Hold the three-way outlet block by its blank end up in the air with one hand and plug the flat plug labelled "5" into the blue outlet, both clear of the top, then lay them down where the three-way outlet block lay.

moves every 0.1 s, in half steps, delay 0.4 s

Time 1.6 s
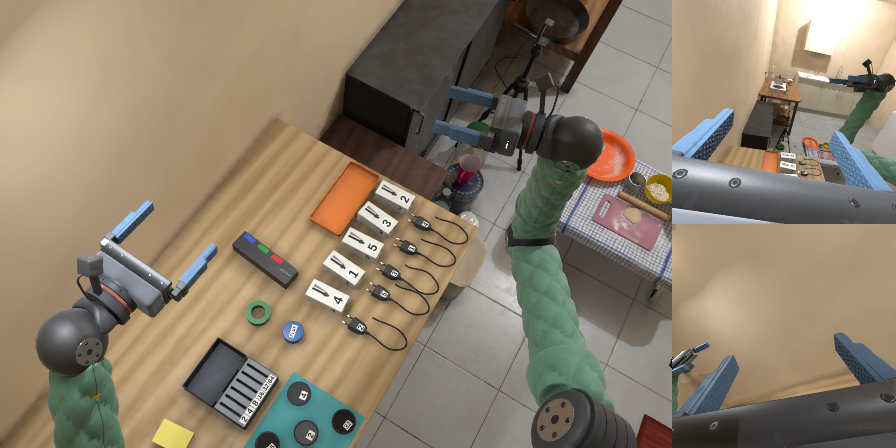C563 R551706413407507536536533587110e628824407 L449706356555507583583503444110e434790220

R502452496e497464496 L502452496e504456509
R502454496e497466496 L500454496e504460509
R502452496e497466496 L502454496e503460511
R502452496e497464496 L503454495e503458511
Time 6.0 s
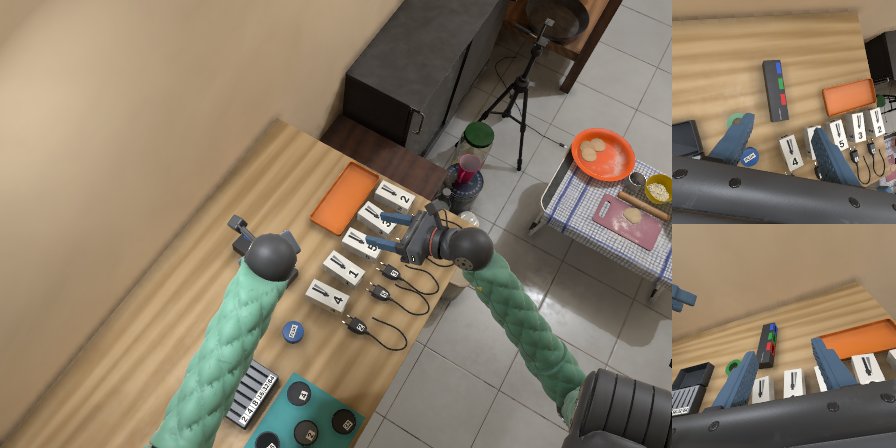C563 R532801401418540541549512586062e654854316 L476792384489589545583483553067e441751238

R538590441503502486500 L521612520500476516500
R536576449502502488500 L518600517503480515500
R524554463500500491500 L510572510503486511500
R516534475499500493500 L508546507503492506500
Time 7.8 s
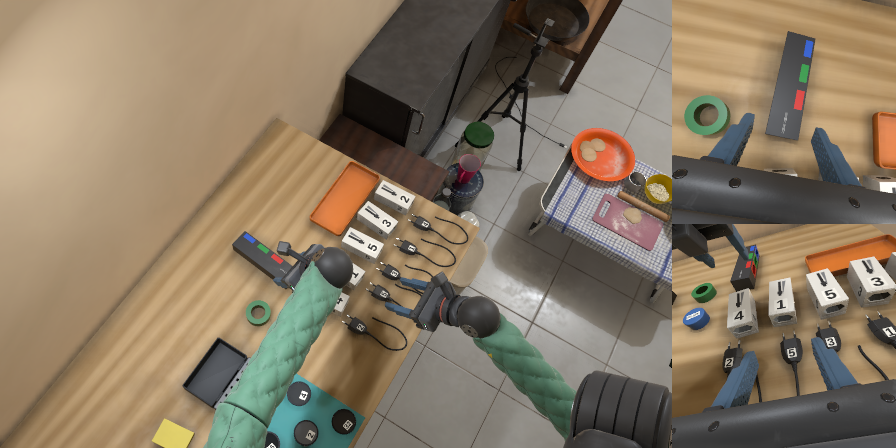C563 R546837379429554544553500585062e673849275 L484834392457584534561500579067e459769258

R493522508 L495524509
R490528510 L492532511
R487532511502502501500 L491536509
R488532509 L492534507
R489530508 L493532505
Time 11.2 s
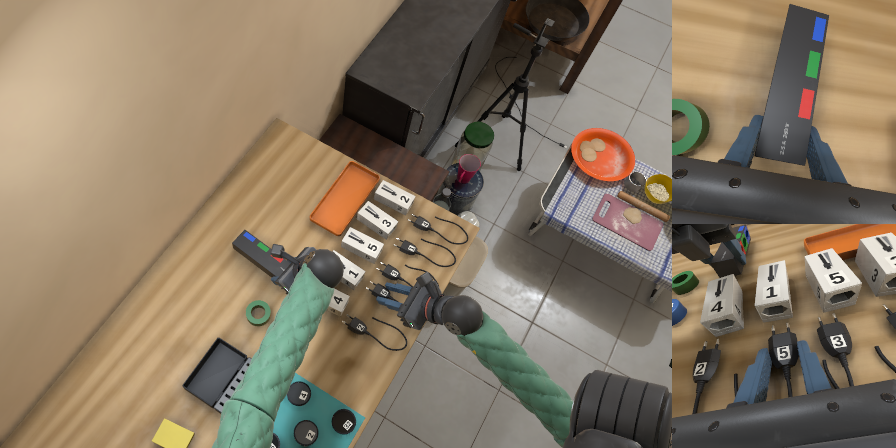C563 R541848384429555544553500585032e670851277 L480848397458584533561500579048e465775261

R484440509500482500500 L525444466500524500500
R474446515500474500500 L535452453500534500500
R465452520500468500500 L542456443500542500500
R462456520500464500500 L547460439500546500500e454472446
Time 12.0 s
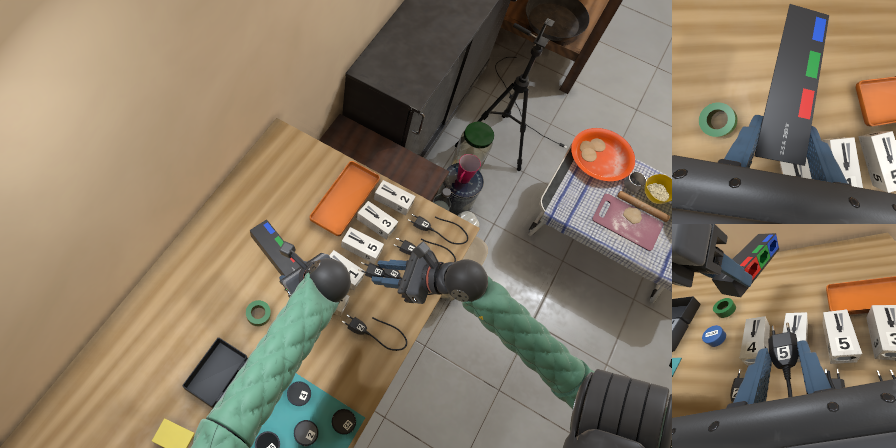C563 R533824388421555528534500594032e671849305 L488826386469584544582500557048e451764251

R471466516502470501500 L541468445500538500500
R480474512499478502500 L531474460501528498500
R489482508500486500500 L521482473501520498500
R496488500500494500500 L510490485
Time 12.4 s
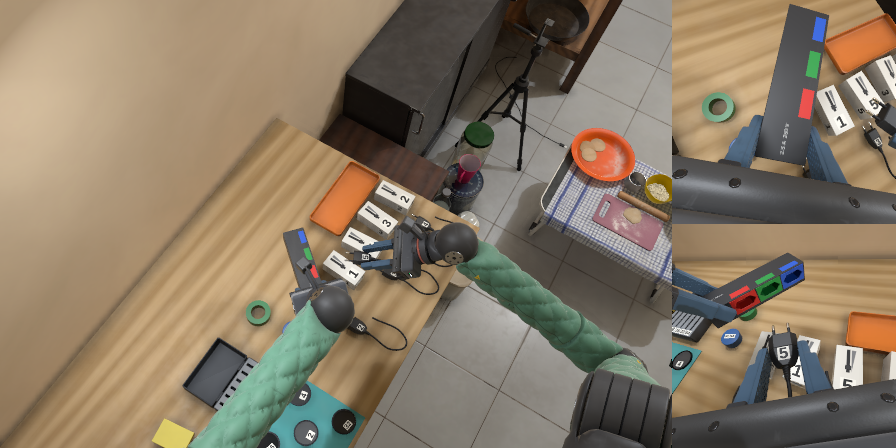C563 R526816393417555506507500600032e672841333 L498818373486584553596500526048e442757239

hold
hold
hold
hold
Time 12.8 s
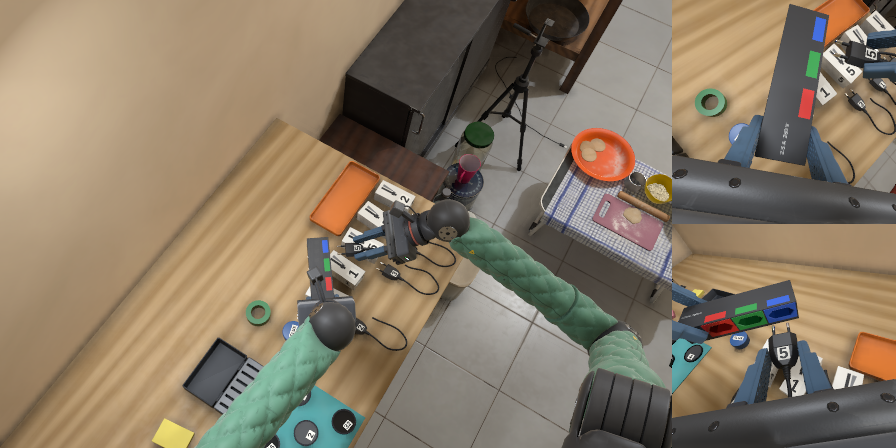C563 R522812396417555494493500600032e670835348 L504814366496584554600499508048e438752231

hold
R501498498
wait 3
R496496498502498501500
R488496496503498499500 L502498496
R480494496
R475494496504500497500
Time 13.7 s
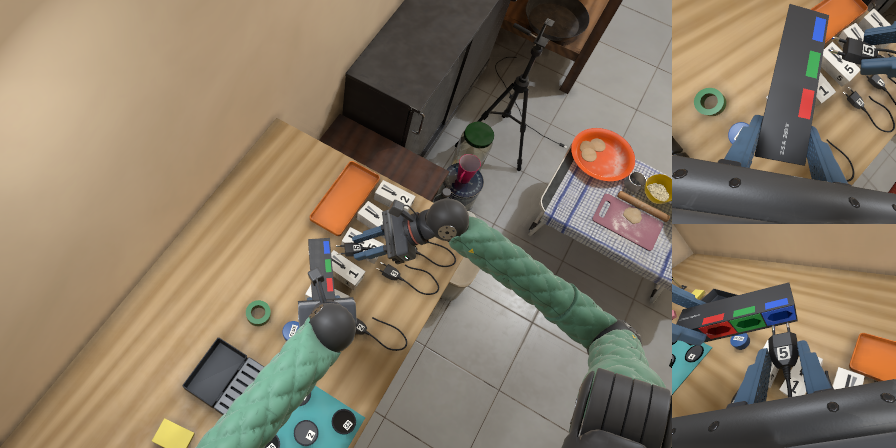C563 R521812396417555494493500600032e670835347 L504814366496584554600499508048e438753231

R472494496
R475496496
R475496496502498501500
R477496497
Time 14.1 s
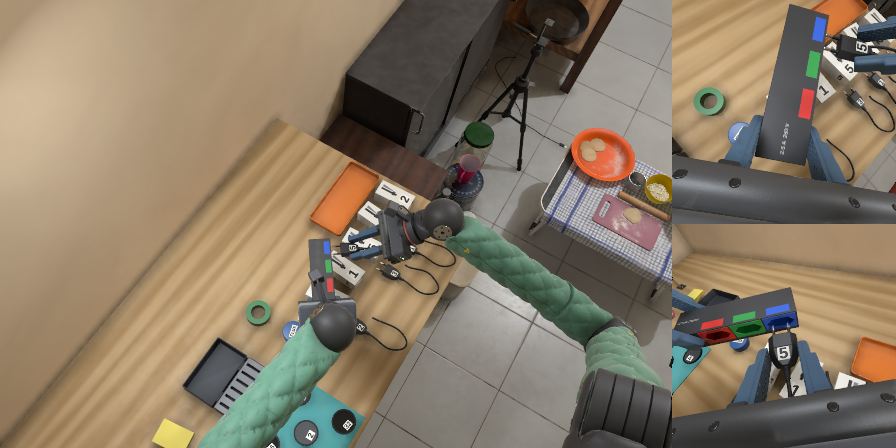C563 R518812396417556494492498600032e667835350 L504814366496584554600499508048e438753231

R480496496500496500500
R480496496499496502500 L504496497502502501500
R477496497499494502500
R478498495499492502500
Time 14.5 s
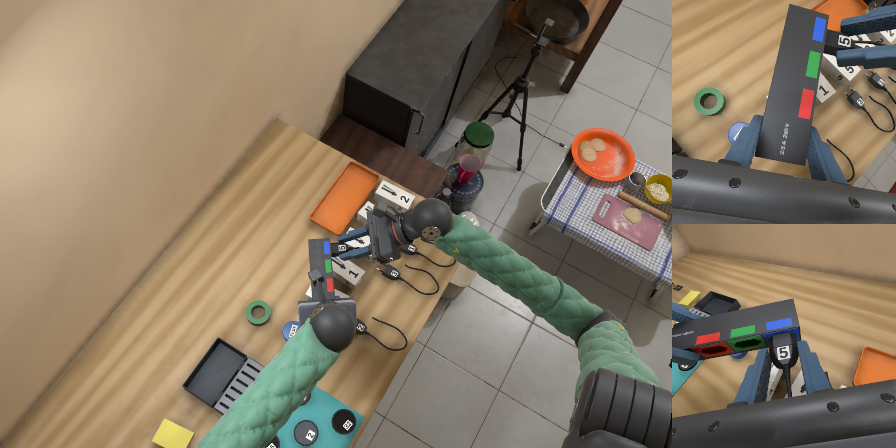C563 R512812395417556494491497600032e663835353 L504814366496584554600500509048e438753231

R480496496502492501500
R478496495502492501500
R480496496499494502500
R482498495499494502500 L514496499
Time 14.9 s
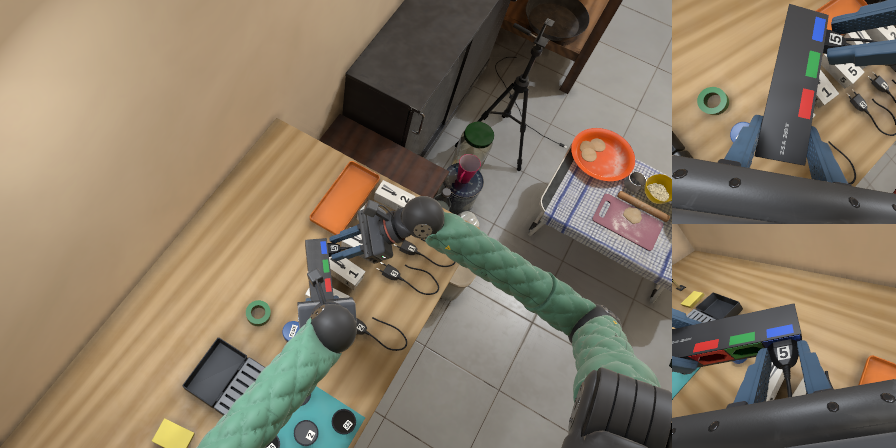C563 R509812395418556491488498599031e660834356 L503814366494584554599500511048e438753231

R488496493
hold
R492496493
hold
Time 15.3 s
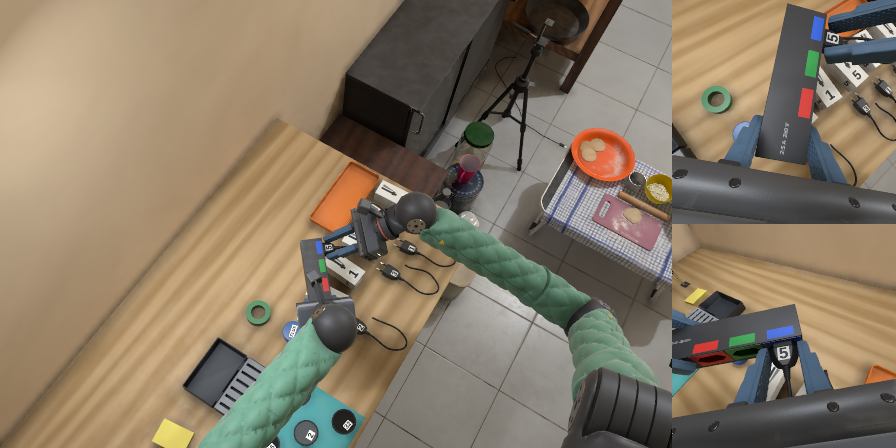C563 R506812395418556488483497599031e658833360 L502814366491584554599501515048e438753231

R494496494499500502500
R495498493499506502500
R498498492499508502500
R496496495499498502500
R492496498499486502500
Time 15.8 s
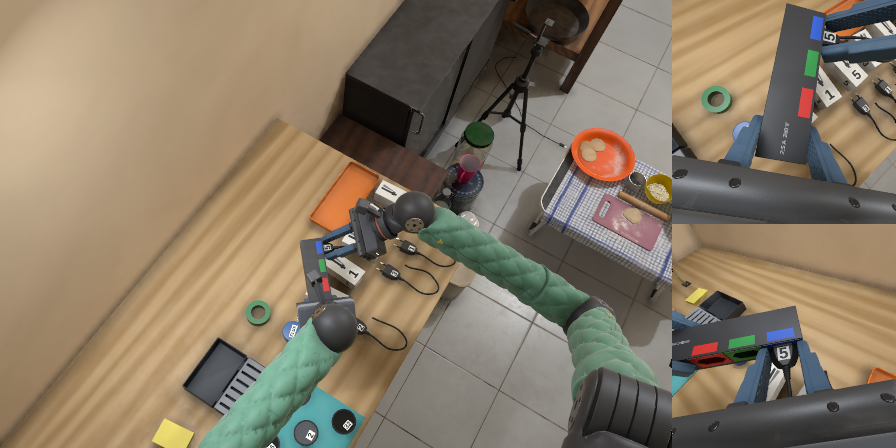C563 R505812395418556487482497598031e657833360 L502814366492584554599501514048e438753231

R492496498501490503500
R494496494501502503500
hold
hold
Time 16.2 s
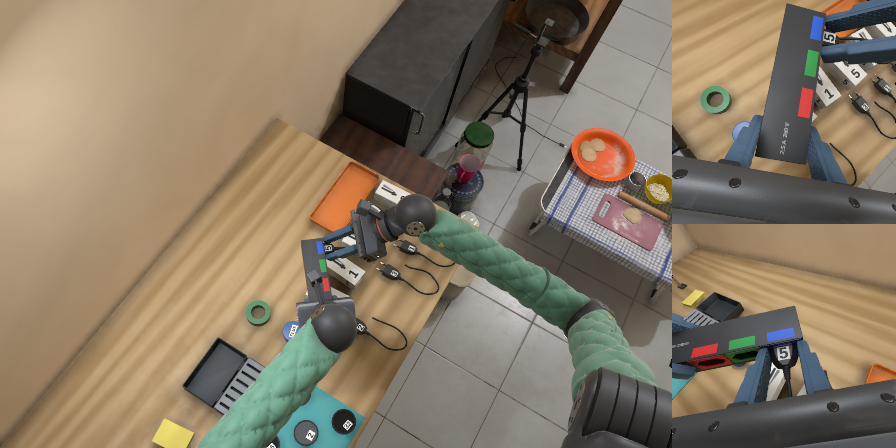C563 R505812395418557489485497599031e657833359 L503814366492584554599501513048e438753231

hold
hold
R496498495499502502500
R500498496
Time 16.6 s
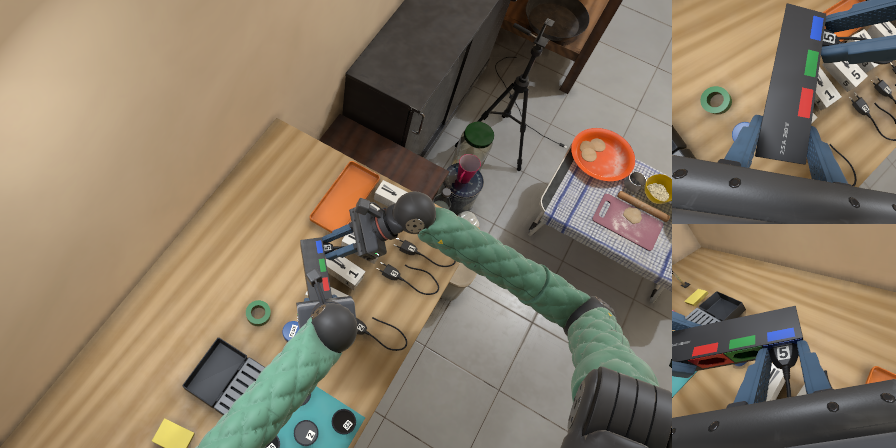C563 R505812395418556488483497599031e657833360 L502814366492584554599501514048e438753231

R506496494501506503500
R510496494501508503500
R512496495499508502500
R514498496499508502500
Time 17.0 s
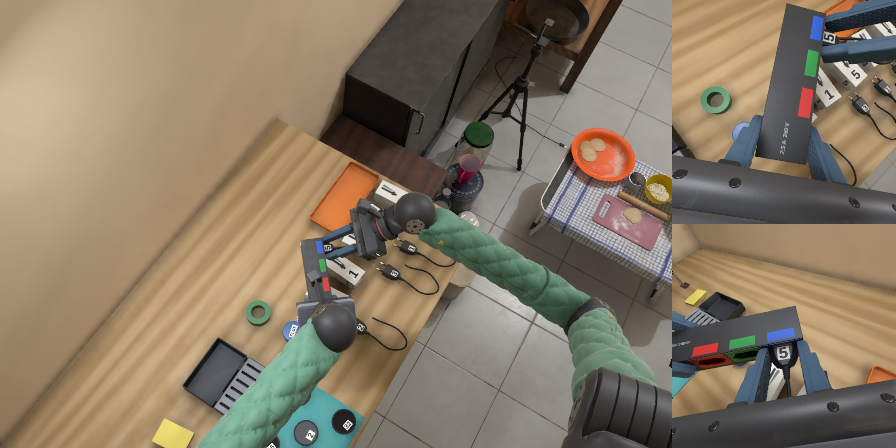C563 R506812395418556488484497599031e657833360 L503814366492584554599501513048e438753231

R511498497500506500500
R509496496500506500500
R506496497
hold
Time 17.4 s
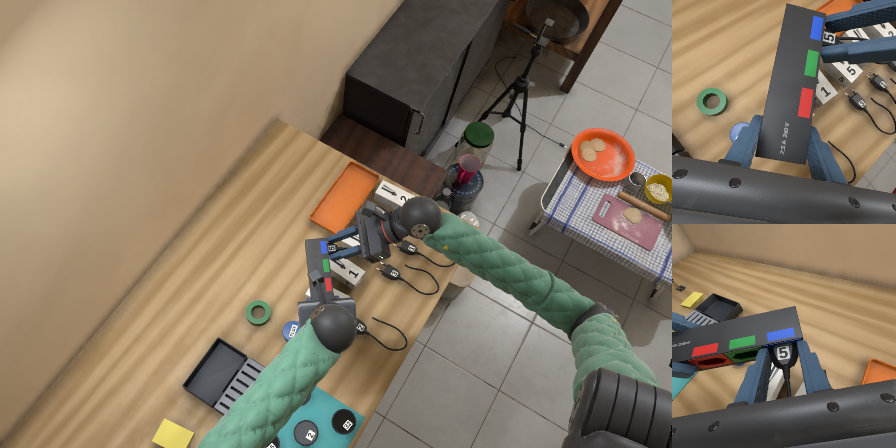C563 R508811395417556492489497599031e659834357 L504814366495584555600500509048e438753231

hold
hold
hold
R502496496500500500518
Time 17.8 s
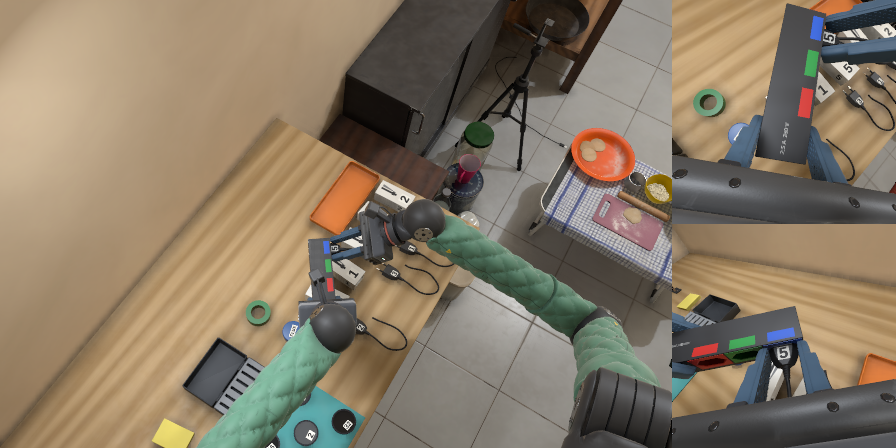C563 R509812395417556495492497600031e661835355 L504814366497584555600500507048e438753231

hold
hold
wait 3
R504494497
R510486499
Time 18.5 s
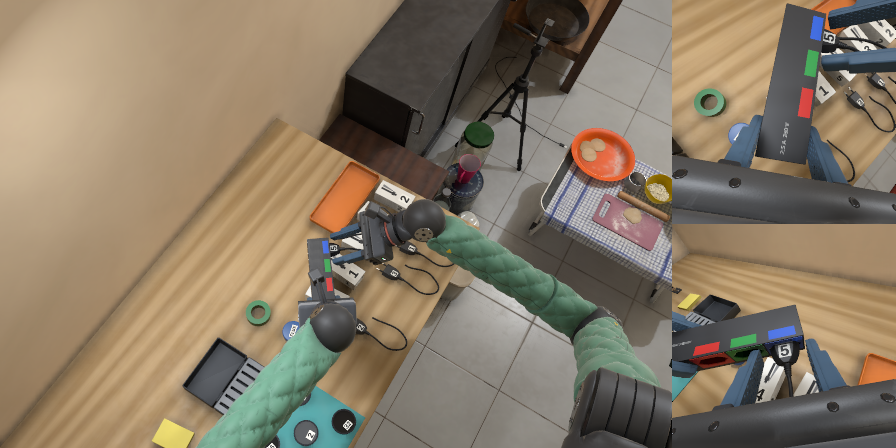C563 R509812395417556495492497600049e661835355 L504814366496584555600500508048e438753231

R517476498 L500498500500498500500
R527464496 L496500503500496500500
R541454492 L489504512500488500500
R553444486e526488498 L476512528502476501500e516514529
R562444477e531490489 L465520545502466501500
R563448472 L454526555500458500500
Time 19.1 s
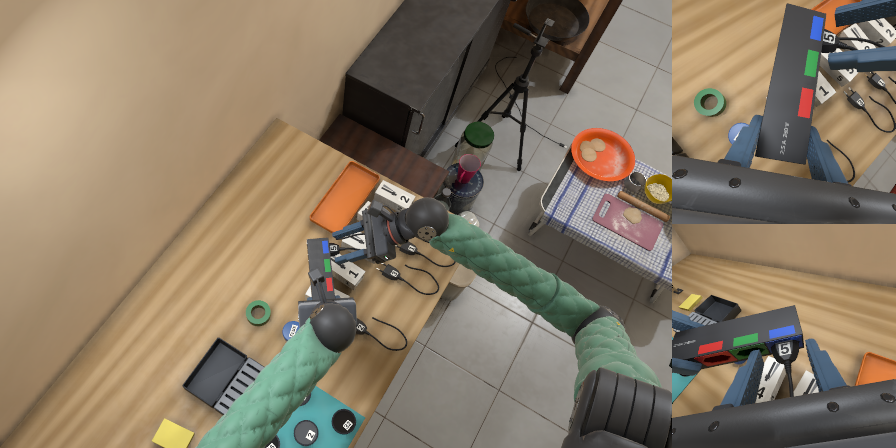C563 R511809395417556495492497600049e662834355 L504814366496584554600500508048e438753231

R556458471 L449530561500450500500
R539470478 L448532563502448501500
R524480486 L448538563502450501500
L450546559502452501500
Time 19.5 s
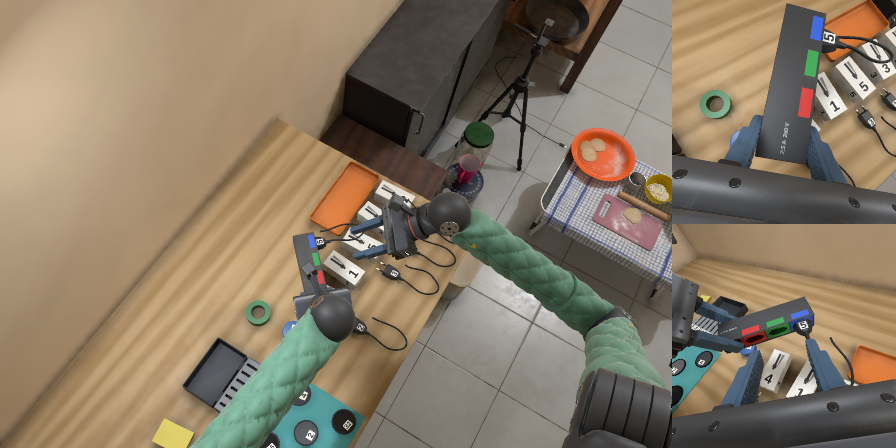C563 R522799393417555495492497600049e668831354 L499817372487584553597500523048e441755236

R503496495 L456556551502456501500e560536566
L464564542502464501500
L473570529502474501500
L485568515501484503500
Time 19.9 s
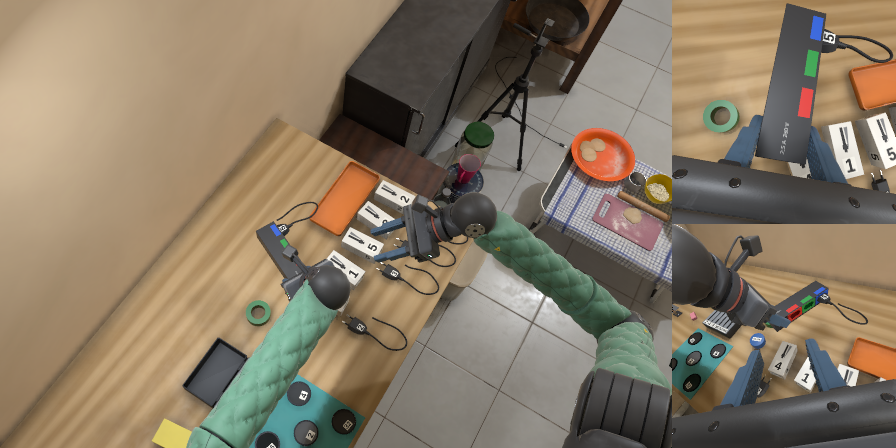C563 R530793389417556495492497600049e674830351 L488825386470584544583500556048e450762248

L495558504
L498544499502498501500
L499530497
L501514498
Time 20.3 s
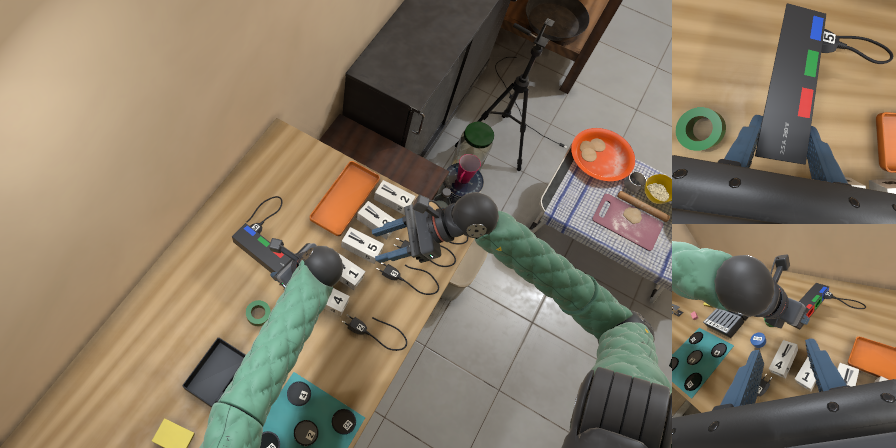C563 R531793389417556495492497600049e675830351 L480839395460585535565499576048e460770259

L501504498
hold
L502500496
R501496498
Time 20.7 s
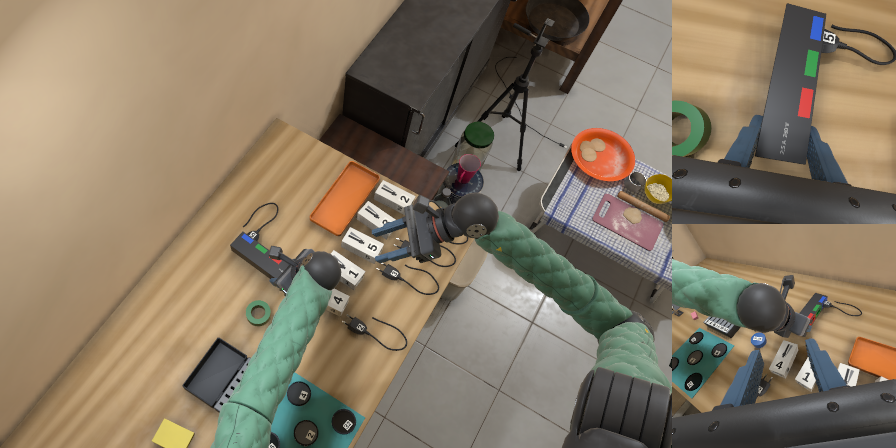C563 R531793388417556495492497600049e675830351 L479850396458584534562499578048e464776260

hold
hold
L501500498498500499518
hold
hold
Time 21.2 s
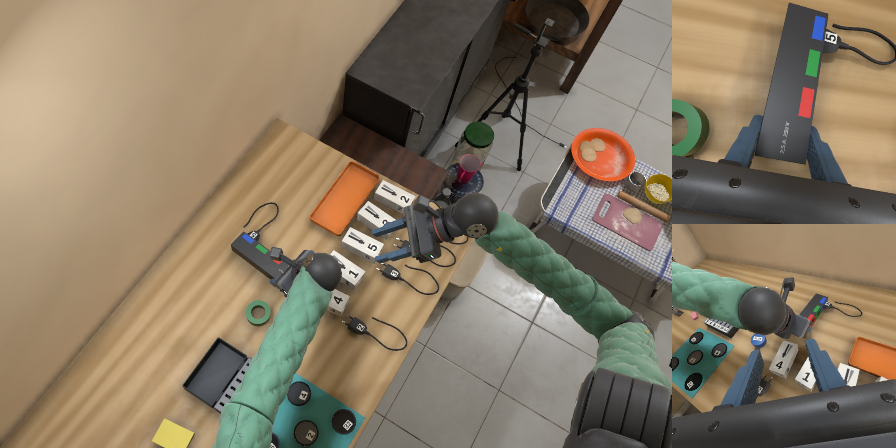C563 R531793388417556495492497600049e675830351 L479850396458584534562500578048e464776260

R502496496
hold
L503488495
L506480494
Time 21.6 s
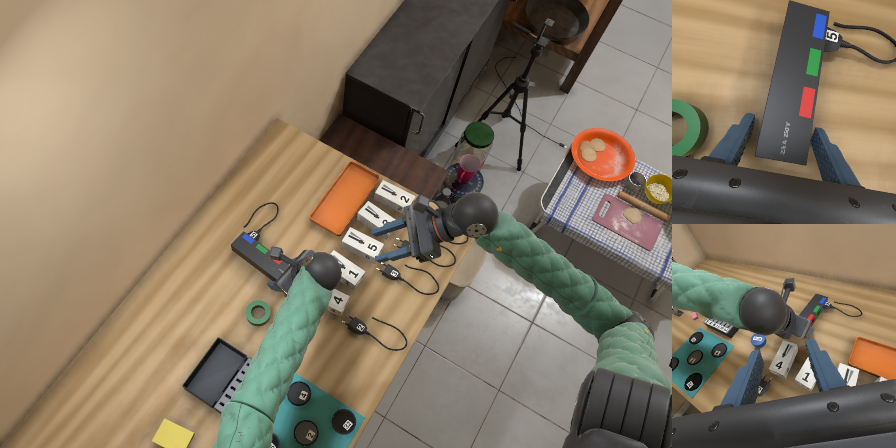C563 R531793389417556495492497600049e675830351 L479851396458584533562500578066e464776261

L508466493
L510452490
L514438487
L515434485
L517428484
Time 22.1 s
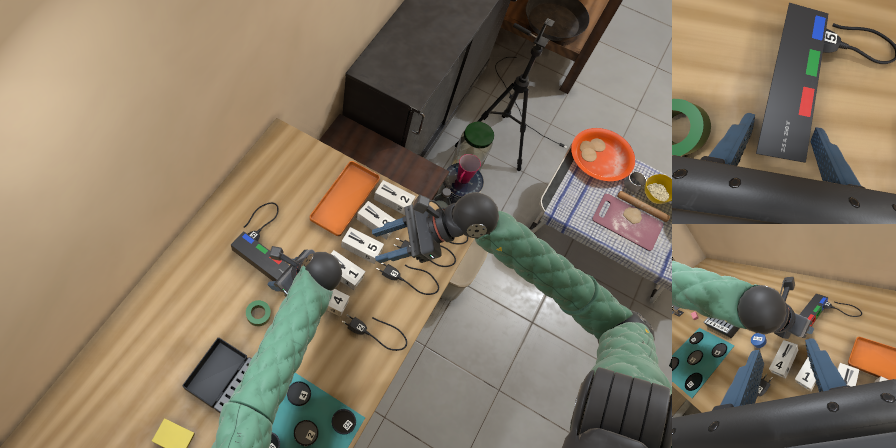C563 R531793388417556495492497600049e675830351 L480849396458585533562500578066e464776260

L515428485
L514442487e494472506
L509460491
L506478494
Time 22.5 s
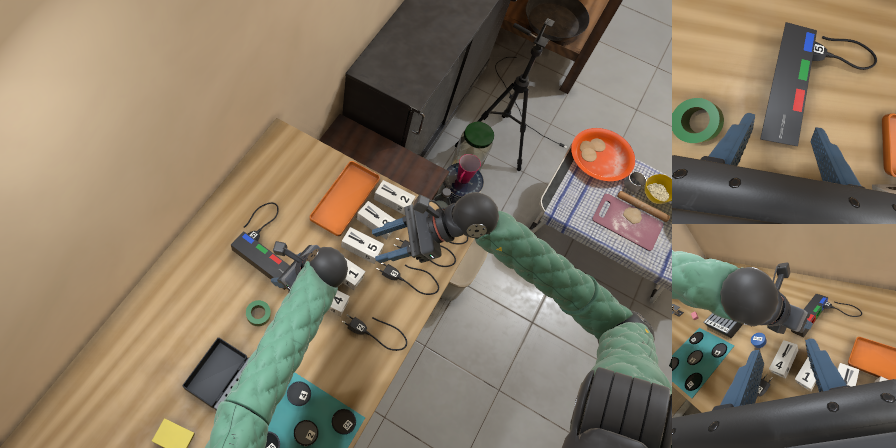C563 R531793388417556495492497600049e675830351 L482838394458584533562500578066e460771259

hold
hold
hold
hold
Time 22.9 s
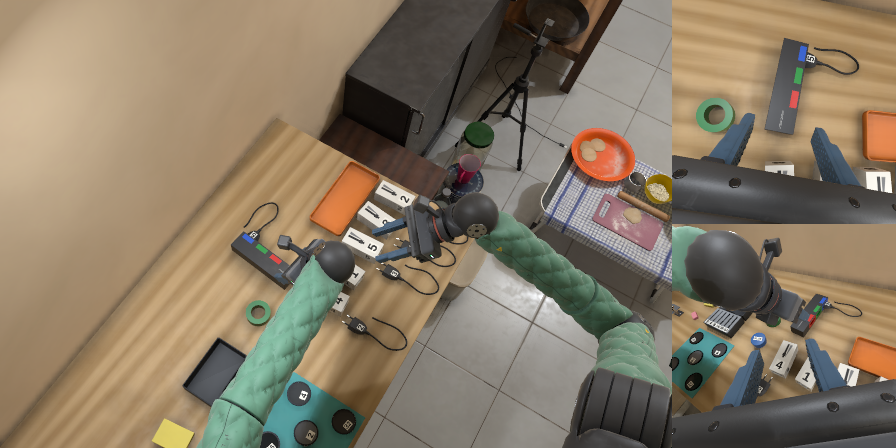C563 R531793388417556495492497600049e675830351 L485827392458584533562500578066e457764258

hold
hold
hold
hold
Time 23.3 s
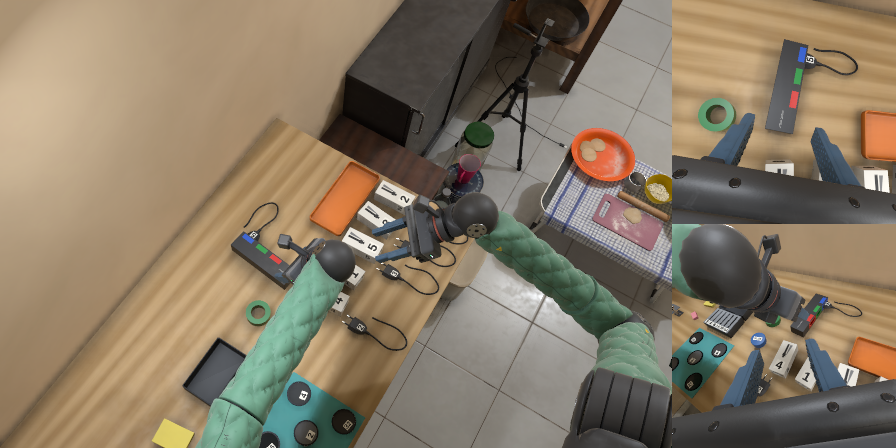C563 R531793388417556495492497600049e675830351 L485826392458585533562500578066e457764258

hold
hold
hold
hold
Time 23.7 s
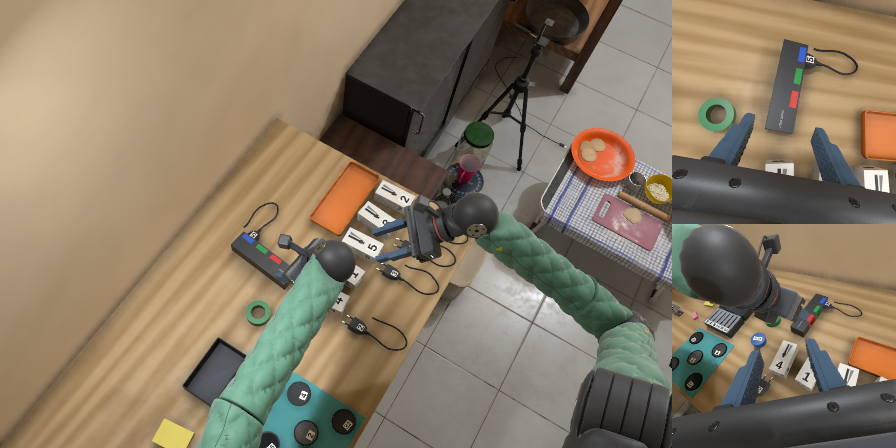C563 R531793388417556495492497600049e675830351 L485826392458585533562500578066e457764258

done
